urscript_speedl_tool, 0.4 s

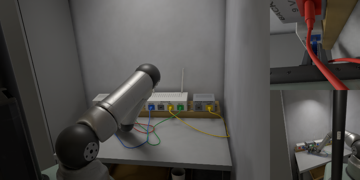R -208 558 1288, -49 0 87, 0 100 0, 11. Base. Camera 621, -3 34 94, 100 10 0

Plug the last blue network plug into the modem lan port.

speedl(in_tool([0.015, 0.001, 0.017, -0.01, 0.04, 0.00]), a=5)
rq_move(255)
set_base([0.000, 0.000, 0.000])
